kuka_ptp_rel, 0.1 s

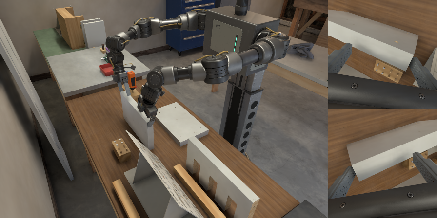R joints 85 28 -92 57 -71 20 -58, 649 -223 211, 1 42 -91, 1 91 42, 110. L joints 89 7 -105 55 -56 24 -35, 652 27 212, 0 -42 -91, -1 91 -42, 110. Torso joints 806. Base. Camera 1054 887 937, -42 -69 -59, -85 52 -1

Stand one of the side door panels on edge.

R: PTP_REL {A1 0.03, A2 0.24, A3 -0.05, A4 0.01, A5 -0.06, A6 0.11, A7 -0.22}
L: PTP_REL {A1 0.02, A2 0.43, A3 0.06, A4 0.41, A5 -0.03, A6 -0.09, A7 -0.08}
